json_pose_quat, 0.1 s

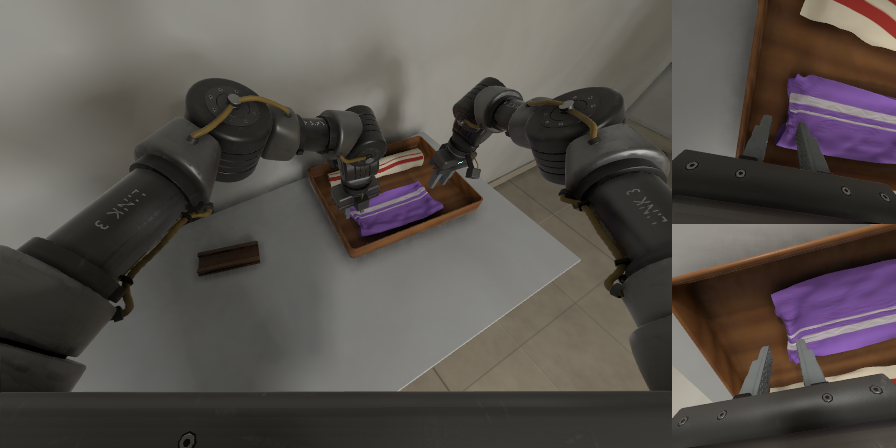R 707 -305 75, 9 11 -99, -41 91 7, 32. L 594 -50 77, 16 -2 -99, 40 -91 9, 32. Base. Head 0 54. Camera 124 0 667, 59 0 -81, 0 -100 0
{"right": {"position": [0.707, -0.305, 0.075], "rotation": [0.054, -0.206, 0.976, 0.047], "gripper": 0.032}, "left": {"position": [0.594, -0.050, 0.077], "rotation": [0.028, 0.975, 0.207, 0.077], "gripper": 0.032}, "base": [0.000, 0.000, 0.000], "head": [-0.002, 0.944]}

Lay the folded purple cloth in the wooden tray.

{"right": {"position": [0.693, -0.311, 0.107], "rotation": [0.053, -0.205, 0.976, 0.048], "gripper": 0.070}, "left": {"position": [0.574, -0.041, 0.109], "rotation": [0.030, 0.975, 0.207, 0.078], "gripper": 0.070}, "head": [-0.001, 0.942]}
